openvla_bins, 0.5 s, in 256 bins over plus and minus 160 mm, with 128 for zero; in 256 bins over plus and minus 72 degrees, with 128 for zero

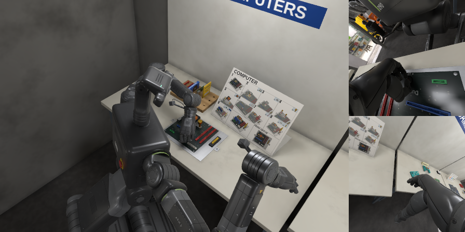R 311 236 879, -1 72 69, 93 -25 27, 96, tips 15 -12 123, 21 106 124, 4 106 125, -13 107 122, -28 104 102. L 50 127 1450, -1 72 69, 23 -67 71, 0, tips 17 -38 106, 19 -56 107, 6 -43 74, -10 -40 66, -21 -39 59. Base. Camera 1110, 1 -72 -69

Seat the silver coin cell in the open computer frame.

128 128 128 128 128 128 255 128 128 128 128 128 128 128 128 128 128 128 128 128 128 128 129 126 131 128 128 128 1 128 128 128 128 127 128 128 128 128 128 128 128 128 128 128 128 128 128
